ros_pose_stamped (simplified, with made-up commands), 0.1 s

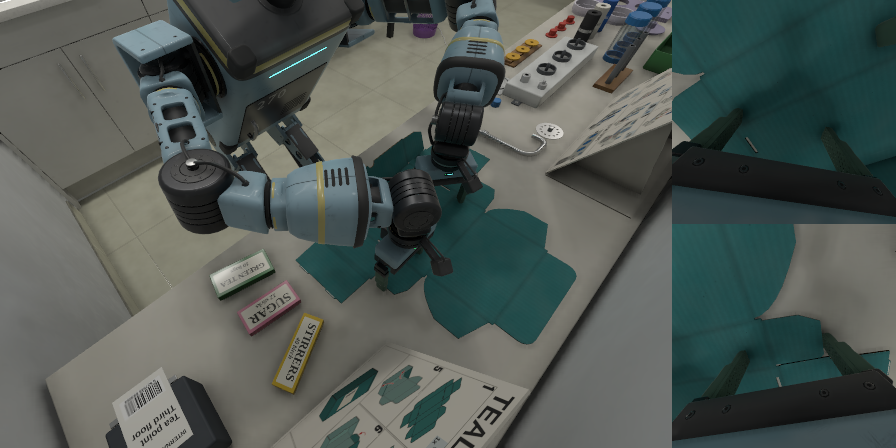R 622 -146 14, 0 3 -100, 0 -100 -3, 102. L 571 42 15, 0 0 -100, -62 -78 0, 110. Base. Camera 773 -435 595, -45 38 -81, 70 71 -5
right_pose: {position: {x: 0.6217, y: -0.1455, z: 0.0141}, orientation: {x: -1.000, y: 0.001, z: -0.001, w: 0.015}}
right_gripper: {position: 0.1021}
left_pose: {position: {x: 0.5710, y: 0.0420, z: 0.0147}, orientation: {x: 0.944, y: -0.329, z: 0.003, w: 0.001}}
left_gripper: {position: 0.1097}
base: {forward: 0.0000, left: 0.0000, turn_left: 0.000}

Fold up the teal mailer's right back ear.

right_pose: {position: {x: 0.6219, y: -0.1378, z: 0.0282}, orientation: {x: -1.000, y: 0.001, z: 0.001, w: 0.027}}
right_gripper: {position: 0.0998}
left_pose: {position: {x: 0.5695, y: 0.0425, z: -0.0032}, orientation: {x: 0.943, y: -0.333, z: -0.001, w: -0.003}}
left_gripper: {position: 0.1100}
base: {forward: 0.0000, left: 0.0002, turn_left: 0.001}
